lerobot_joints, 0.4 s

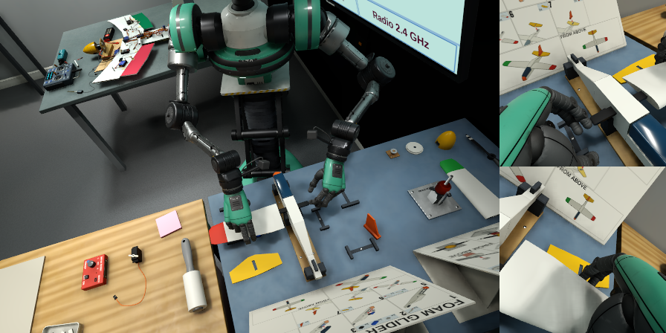R joints 55 9 -47 72 23 -71 31, 622 -3 72, 1 2 -100, 98 21 1, 75, tips 15 2 124, 24 92 125, 6 92 125, -10 40 66, -21 39 60. L joints 25 52 -28 108 51 -54 51, 529 197 82, 6 -49 -87, -99 -14 1, 28, tips 15 -25 124, 24 -68 125, 6 -68 125, -10 -40 66, -22 -39 60. Torso joints 312. Base. Camera 984 132 861, -59 -14 -79, -5 99 -14
{"right_j1.pos": 54.7, "right_j2.pos": 8.7, "right_j3.pos": -47.4, "right_j4.pos": 72.0, "right_j5.pos": 23.3, "right_j6.pos": -71.0, "right_j7.pos": 30.6, "right_grip.pos": 78, "right_thumb_x.pos": 14.8, "right_thumb_y.pos": 2.1, "right_thumb_z.pos": 124.2, "right_index_x.pos": 23.6, "right_index_y.pos": 91.7, "right_index_z.pos": 125.5, "right_middle_x.pos": 6.2, "right_middle_y.pos": 91.9, "right_middle_z.pos": 125.3, "right_ring_x.pos": -9.9, "right_ring_y.pos": 40.0, "right_ring_z.pos": 66.4, "right_little_x.pos": -21.2, "right_little_y.pos": 39.0, "right_little_z.pos": 59.9, "left_j1.pos": 24.9, "left_j2.pos": 51.8, "left_j3.pos": -27.5, "left_j4.pos": 108.3, "left_j5.pos": 50.7, "left_j6.pos": -54.3, "left_j7.pos": 51.2, "left_grip.pos": 29, "left_thumb_x.pos": 14.6, "left_thumb_y.pos": -25.1, "left_thumb_z.pos": 124.2, "left_index_x.pos": 23.6, "left_index_y.pos": -68.3, "left_index_z.pos": 125.4, "left_middle_x.pos": 6.3, "left_middle_y.pos": -68.1, "left_middle_z.pos": 125.0, "left_ring_x.pos": -9.9, "left_ring_y.pos": -40.3, "left_ring_z.pos": 66.3, "left_little_x.pos": -21.6, "left_little_y.pos": -38.9, "left_little_z.pos": 60.1, "t1.pos": 312.5, "forward.pos": 0.0, "left.pos": 0.0, "turn_left.pos": 0.0}

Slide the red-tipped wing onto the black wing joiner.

{"right_j1.pos": 55.4, "right_j2.pos": 6.8, "right_j3.pos": -49.2, "right_j4.pos": 71.6, "right_j5.pos": 22.3, "right_j6.pos": -71.7, "right_j7.pos": 33.0, "right_grip.pos": 77, "right_thumb_x.pos": 14.9, "right_thumb_y.pos": 2.6, "right_thumb_z.pos": 124.2, "right_index_x.pos": 23.6, "right_index_y.pos": 91.3, "right_index_z.pos": 125.5, "right_middle_x.pos": 6.2, "right_middle_y.pos": 91.8, "right_middle_z.pos": 125.3, "right_ring_x.pos": -9.5, "right_ring_y.pos": 40.0, "right_ring_z.pos": 65.8, "right_little_x.pos": -20.9, "right_little_y.pos": 38.8, "right_little_z.pos": 59.2, "left_j1.pos": 25.0, "left_j2.pos": 51.8, "left_j3.pos": -27.5, "left_j4.pos": 108.4, "left_j5.pos": 50.7, "left_j6.pos": -54.4, "left_j7.pos": 51.3, "left_grip.pos": 29, "left_thumb_x.pos": 15.0, "left_thumb_y.pos": -25.4, "left_thumb_z.pos": 124.3, "left_index_x.pos": 23.6, "left_index_y.pos": -68.5, "left_index_z.pos": 125.5, "left_middle_x.pos": 6.4, "left_middle_y.pos": -68.2, "left_middle_z.pos": 125.1, "left_ring_x.pos": -10.0, "left_ring_y.pos": -40.7, "left_ring_z.pos": 66.5, "left_little_x.pos": -21.4, "left_little_y.pos": -38.9, "left_little_z.pos": 59.6, "t1.pos": 312.1, "forward.pos": 0.0, "left.pos": 0.0, "turn_left.pos": 0.0}
